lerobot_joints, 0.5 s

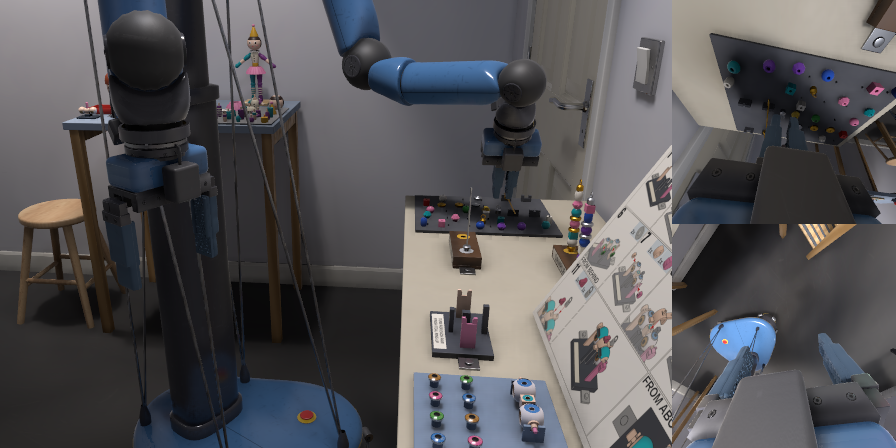R joints 34 1 113 0 -114 -34, 373 -410 132, 0 0 -100, 0 -100 0, 94. L joints -4 15 80 -19 -107 -59, 487 256 64, -19 33 -93, -86 -51 0, 12. Torso joints 806. Base. Camera 887 -777 403, -57 74 -36, 80 61 -1
{"right_j1.pos": 33.6, "right_j2.pos": 1.5, "right_j3.pos": 112.7, "right_j4.pos": 0.0, "right_j5.pos": -114.2, "right_j6.pos": -33.6, "right_grip.pos": 100, "left_j1.pos": -4.1, "left_j2.pos": 15.3, "left_j3.pos": 79.7, "left_j4.pos": -19.0, "left_j5.pos": -107.2, "left_j6.pos": -59.1, "left_grip.pos": 13, "t1.pos": 806.4, "forward.pos": 0.0, "left.pos": 0.0, "turn_left.pos": 0.0}

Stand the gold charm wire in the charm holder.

{"right_j1.pos": 33.7, "right_j2.pos": 1.5, "right_j3.pos": 112.7, "right_j4.pos": 0.0, "right_j5.pos": -114.2, "right_j6.pos": -33.7, "right_grip.pos": 100, "left_j1.pos": -4.5, "left_j2.pos": 22.8, "left_j3.pos": 59.8, "left_j4.pos": -37.6, "left_j5.pos": -108.2, "left_j6.pos": -59.0, "left_grip.pos": 13, "t1.pos": 806.4, "forward.pos": 0.0, "left.pos": -0.1, "turn_left.pos": 0.0}
